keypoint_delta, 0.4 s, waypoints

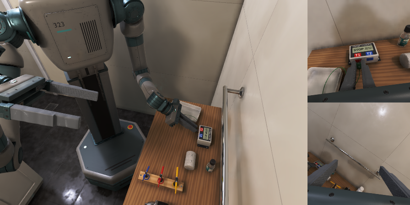R -160 301 280, 97 25 -6, 4 -38 -92, 128. L 205 774 564, 78 59 -21, -26 0 -97, 15. Camera 1566, -1 72 70, 100 1 0

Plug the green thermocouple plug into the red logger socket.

R501500500 L503501502506498510498498482
